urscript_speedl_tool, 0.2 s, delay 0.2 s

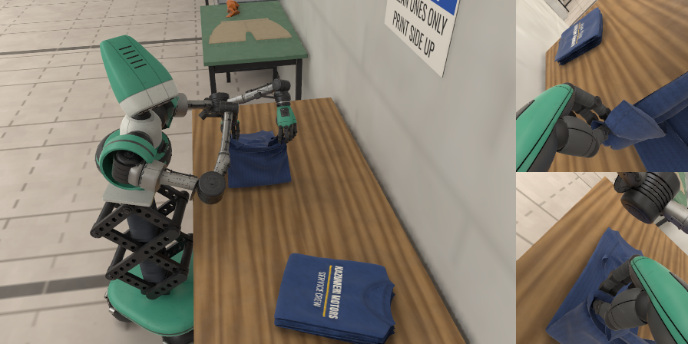R -162 1021 1581, 1 99 -11, -13 11 99, 0, tips 14 43 122, 18 60 126, 4 58 125, -13 52 121, -27 54 109. L 68 1020 1598, 1 100 0, -12 0 99, 0, tips 16 -48 120, 27 -55 125, 4 -57 125, -13 -52 122, -27 -53 109. Base. Camera 2019, -2 60 80, 100 3 0

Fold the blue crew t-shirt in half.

speedl(in_tool([0.000, 0.000, 0.000, 0.00, 0.00, 0.00]), a=5) # right
rq_move(255) # right
set_thumb([0.000, 0.000, 0.000]) # right
set_index([0.000, 0.000, 0.000]) # right
set_middle([0.000, 0.000, 0.000]) # right
set_ring([0.000, 0.000, 0.000]) # right
set_little([0.000, 0.000, 0.000]) # right
speedl(in_tool([0.000, 0.000, 0.000, 0.00, 0.00, 0.00]), a=5) # left
rq_move(255) # left
set_thumb([0.000, 0.000, 0.000]) # left
set_index([0.000, 0.000, 0.000]) # left
set_middle([0.000, 0.000, 0.000]) # left
set_ring([0.000, 0.000, 0.000]) # left
set_little([0.000, 0.000, 0.000]) # left
set_base([-0.045, 0.245, -0.01])
